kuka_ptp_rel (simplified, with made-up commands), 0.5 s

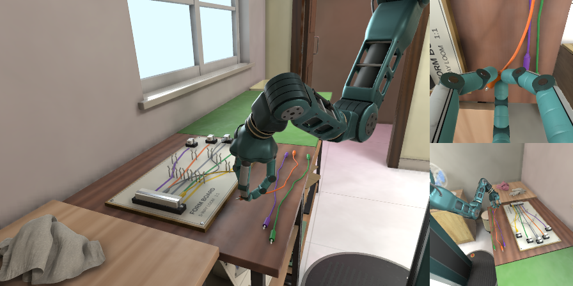R joints -75 28 92 -48 -112 -105, 277 404 70, 8 5 -100, -93 35 -6, 6, tips 0 -15 153, 8 4 151, -9 5 151. Torso joints 627. Base. Camera 11 852 400, 58 -73 -37, -80 -60 -7

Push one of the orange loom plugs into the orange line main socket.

PTP_REL {A1 -9.68, A2 4.83, A3 12.27, A4 -12.00, A5 -1.07, A6 -12.42}
GRIP(0.0)
